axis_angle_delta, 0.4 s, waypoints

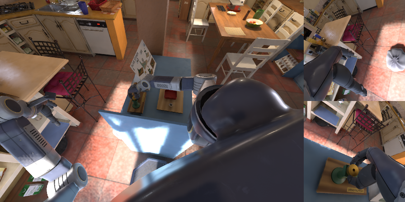R 564 -217 995, -1 -1 -100, 85 52 -1, 29, tips 15 25 124, 24 68 125, 7 69 125, -10 42 56, -22 42 51. L 546 190 1209, 0 0 -100, -100 0 0, 96, tips 15 12 123, 21 -106 124, 4 -106 125, -13 -107 122, -28 -104 102. Base. Head -36 56. Camera 94 -42 1663, 46 -33 -83, -58 -81 0

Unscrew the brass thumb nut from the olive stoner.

right position: 0.1 -0.1 0.0; rotation: 0.00 0.01 1.00 29.9; gripper: 1.3; thumb: 0.0 1.6 -0.4; index: -0.1 -1.0 -0.3; middle: -0.1 -0.9 -0.3; ring: 0.0 0.1 0.0; little: 0.1 -0.1 0.1
left position: 0.0 0.0 0.0; rotation: -0.22 -0.98 0.03 0.1
base: 0.0 0.0 0.0
head: 0.1 0.0
